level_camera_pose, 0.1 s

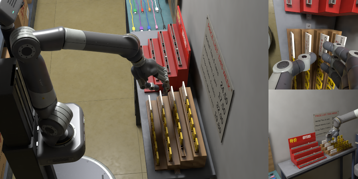R 73 1290 1208, 43 90 3, 90 -43 8, 12, tips 0 -5 172, 30 31 178, 0 31 178, -30 31 178. Camera 1448, -2 73 68, 100 2 0
R518822552543590503590457508012t500500500i500500500m500500500r500500500

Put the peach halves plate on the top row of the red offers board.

R518825552543590503590457508012t500500501
